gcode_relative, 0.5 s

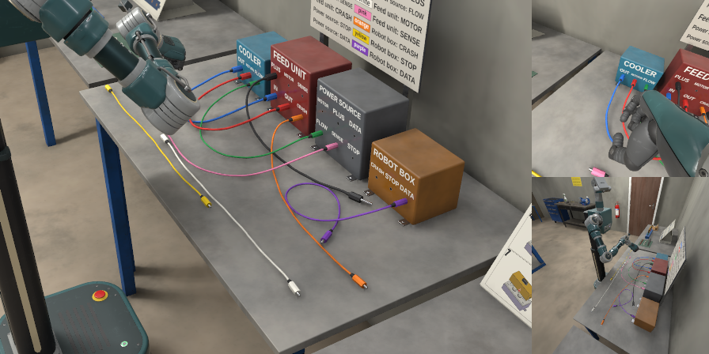R 407 125 139, -2 39 -92, 100 6 1, 10, tips 17 29 106, 18 65 108, 6 43 74, -10 40 66, -22 39 59. Base. Camera -196 -1547 989, 39 72 -57, 88 -48 0

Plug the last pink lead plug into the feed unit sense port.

G91 G1 X-46.4 Y0.7 Z-77.1 A1.3 B3.4 C0.1 S12.6
M100 (thumb) 0.0 -0.9 0.0
M100 (index) -0.5 1.1 0.0
